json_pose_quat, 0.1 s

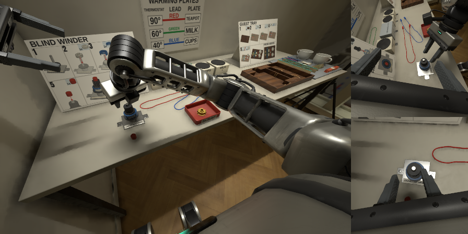R 487 16 978, 53 22 -82, 38 -93 0, 46. L 538 131 1143, 10 -87 -48, -90 13 -42, 110. Camera 115 -29 1234, 65 -26 -71, -37 -93 0
{"right": {"position": [0.487, 0.016, 0.978], "rotation": [0.059, -0.937, -0.184, -0.292], "gripper": 0.046}, "left": {"position": [0.538, 0.131, 1.143], "rotation": [0.237, 0.479, -0.713, 0.454], "gripper": 0.110}}

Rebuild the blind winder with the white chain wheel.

{"right": {"position": [0.444, 0.018, 0.972], "rotation": [0.072, -0.925, -0.238, -0.286]}}
